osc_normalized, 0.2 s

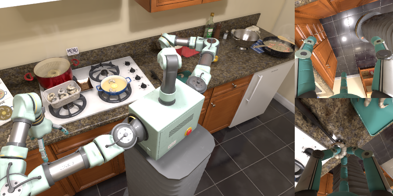R 418 -446 1045, -13 -6 -99, -99 -4 13, 19, tips 0 -18 147, 14 8 146, -15 9 147. L 298 430 1159, 0 0 -100, 0 -100 0, 142, tips 0 82 147, 71 -41 147, -71 -41 147. Base. Camera -361 464 1930, 53 -49 -69, -67 -74 2

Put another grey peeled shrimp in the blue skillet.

[0.128, 0.274, 0.002, -0.042, 0.048, -0.104, 0.94, 0.000, 0.000, 0.000, 0.000, 0.000, 0.000, 0.000, 0.000, 0.000, -0.002, 0.001, 0.000, 0.000, 0.000, 0.000, -1.00, 0.000, 0.000, 0.000, 0.000, 0.000, 0.000, 0.000, 0.000, 0.000, 0.000, 0.000, 0.000]
